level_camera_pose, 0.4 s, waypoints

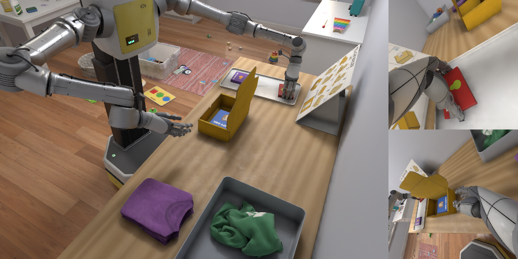R -87 686 834, 33 26 91, 75 51 -42, 39, tips 26 88 116, 34 139 119, 6 148 126, -22 140 120. L 499 853 1232, 0 100 0, 28 0 96, 104, tips 9 12 132, 25 -116 132, 7 -115 134, -12 -116 130. Base. Camera 1633, 0 68 73, 100 0 0
R478671459533526591575551458039t500500500i500500500m500500500r500500500 L625713558500600500528500596104t500500500i500500500m500500500r500500500 B500500500

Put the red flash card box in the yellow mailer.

Ri500499500m500499500 L617700556500600500530500595096t499479503i499509503m500510501r500505501
